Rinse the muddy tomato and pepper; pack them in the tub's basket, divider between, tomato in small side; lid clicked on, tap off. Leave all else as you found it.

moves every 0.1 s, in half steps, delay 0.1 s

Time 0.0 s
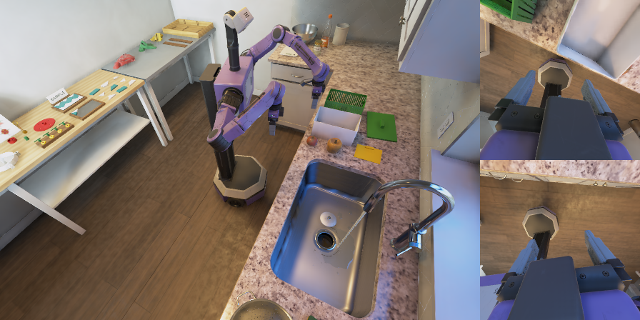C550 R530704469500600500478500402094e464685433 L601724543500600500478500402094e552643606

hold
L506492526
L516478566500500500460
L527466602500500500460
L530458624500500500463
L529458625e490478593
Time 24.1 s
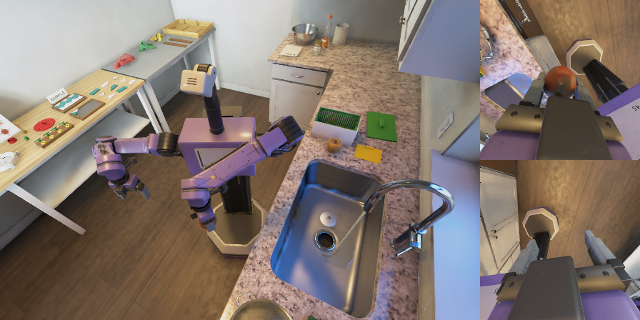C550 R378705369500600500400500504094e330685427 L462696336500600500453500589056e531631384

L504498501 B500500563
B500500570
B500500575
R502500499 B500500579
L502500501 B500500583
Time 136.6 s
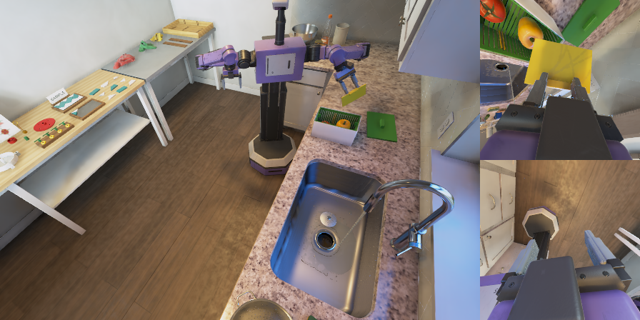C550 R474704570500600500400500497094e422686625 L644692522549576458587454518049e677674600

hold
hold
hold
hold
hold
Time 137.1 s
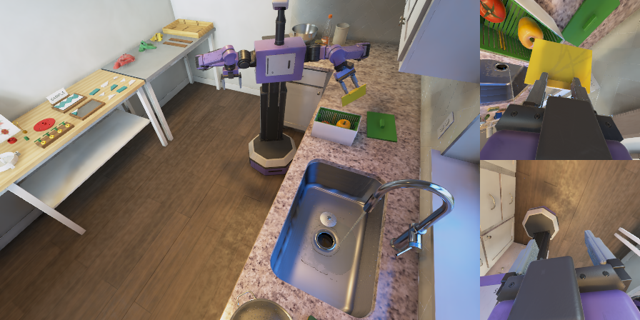C550 R474704570500600500400500497094e422686625 L644692522549576458587454518049e677674600

hold
hold
hold
hold
hold
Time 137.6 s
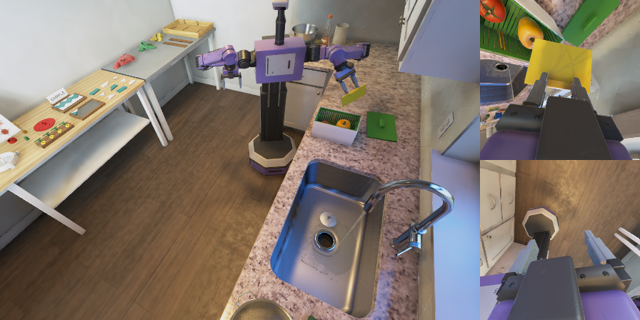C550 R474704570500600500400500497094e422686625 L644692522549576458587454518049e677674600

hold
hold
hold
hold
hold
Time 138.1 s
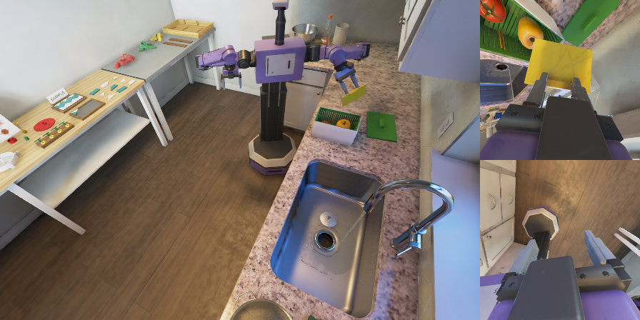C550 R474704570500600500400500497094e422686625 L644692522549576458587454518049e677674600

L479472494492484508500
L456448486484466514500
L437438481477450519500
L432454482472444520500e434414468
L436486483468440519500
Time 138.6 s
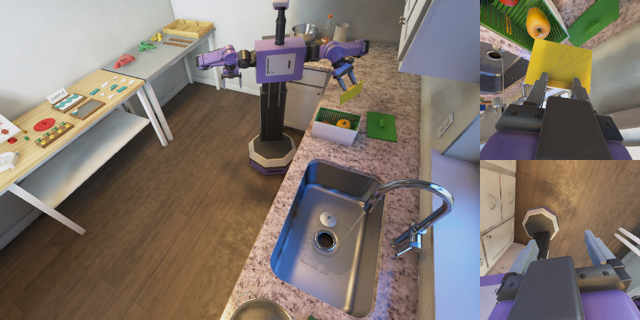C550 R474704570500600500400500497094e422686625 L638685520551577461585464539049e672667596

L443516487467440516500
L453550490465440514500
L459576491464442511500
L465600491462442511500e459500467
L471608492464448509500e464510464
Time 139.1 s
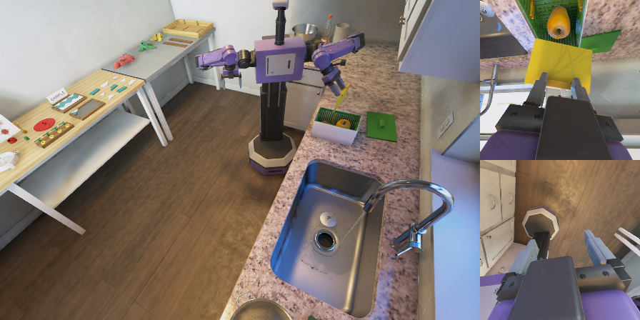C550 R474704570500600500400500497094e422686625 L627692518559573466562487577049e660655590

L481586495474464506500e475514471
L490552497
L498520501496494501500
hold
hold
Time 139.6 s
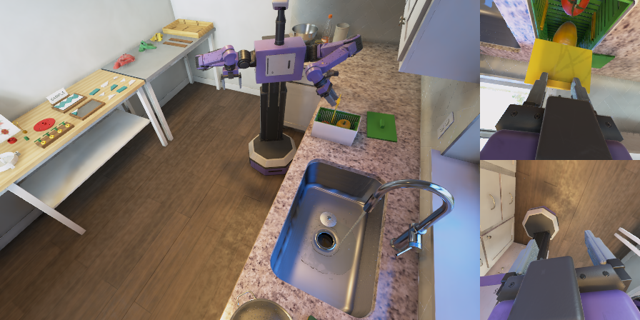C550 R474705570500600500400500497094e422686625 L623706517563571468545500589049e655657585

hold
hold
hold
hold
hold
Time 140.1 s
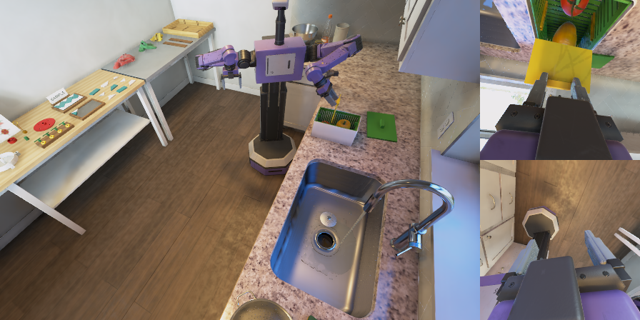C550 R474705570500600500400500497094e422686625 L623706517563571468545500589049e655657585

hold
hold
hold
hold
hold
